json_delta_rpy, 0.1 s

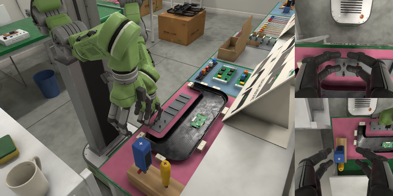R 497 -288 1058, 0 0 -100, -1 100 0, 60, tips 18 -38 147, 18 38 147, -18 38 147, -18 -38 147. L 378 -68 793, 0 0 -100, -1 100 0, 12, tips 18 14 131, 18 -14 131, -18 -14 131, -18 14 131. Base. Camera 798 -567 1477, -50 58 -64, 79 61 -7

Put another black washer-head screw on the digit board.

{"right": {"grip": 0.48}, "left": {"grip": 0.08, "thumb": {"thumb_x": 0.0, "thumb_y": -3.0, "thumb_z": 0.0}, "index": {"index_x": 0.0, "index_y": 2.9, "index_z": -0.3}, "middle": {"middle_x": 0.0, "middle_y": 2.5, "middle_z": 0.0}, "ring": {"ring_x": 0.0, "ring_y": -2.5, "ring_z": 0.0}}}
